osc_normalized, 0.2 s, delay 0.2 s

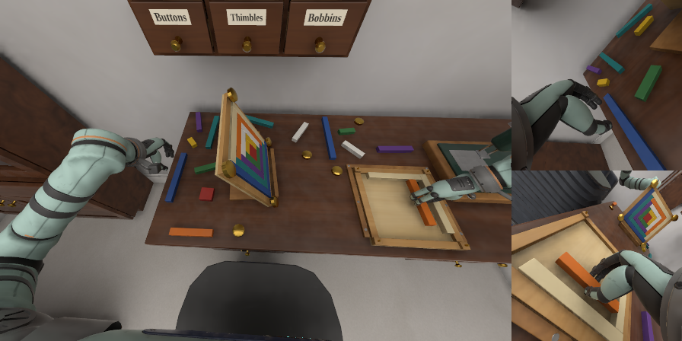R 397 -466 24, -1 0 -100, 0 100 0, 15, tips 12 25 104, 20 52 105, 6 52 105. L 471 290 76, 0 0 -100, -100 1 0, 34, tips 13 -16 104, 18 -62 105, 4 -63 105. Base. Head 3 46. Camera 202 3 506, 50 4 -87, 5 -100 -1

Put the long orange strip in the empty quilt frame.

[0.000, 0.000, 0.000, 0.000, 0.000, 0.000, 0.58, 0.000, -0.032, 0.007, 0.000, 0.025, 0.006, -0.001, 0.019, 0.006, 0.000, 0.000, 0.000, 0.000, 0.000, 0.000, 0.17, 0.000, 0.000, 0.000, 0.000, 0.000, 0.000, 0.000, 0.000, 0.000, 0.000, 0.000, 0.000, 0.000, 0.000]
